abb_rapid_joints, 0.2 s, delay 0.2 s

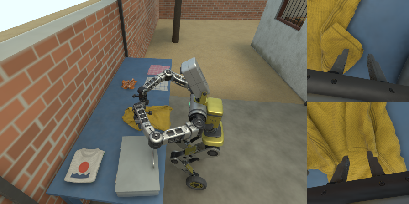R joints 108 8 -106 73 -68 84 59, 490 -6 66, -1 0 -100, 3 -100 0, 40. L joints 94 40 -86 95 95 -94 -116, 469 162 56, 0 -5 -100, -14 99 -5, 43. Torso joints 240. Base. Camera 159 952 1013, 19 -74 -65, -97 -24 -1
T_ROB_R: MoveAbsJ [108.2,8.5,-106.0,72.9,-68.5,83.5,58.9], vmax, fine, tool0;
T_ROB_R: g_MoveTo 40.3;
T_ROB_L: MoveAbsJ [94.4,39.8,-86.4,95.2,95.5,-93.7,-116.1], vmax, fine, tool0;
T_ROB_L: g_MoveTo 43.0;
Set_torso [239.6];
Set_base [0.0,0.0,0.0];

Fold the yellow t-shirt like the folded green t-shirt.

T_ROB_R: MoveAbsJ [105.7,5.7,-106.3,69.2,-70.2,82.3,52.9], vmax, fine, tool0;
T_ROB_L: MoveAbsJ [93.0,39.3,-86.9,93.7,94.1,-92.3,-118.5], vmax, fine, tool0;
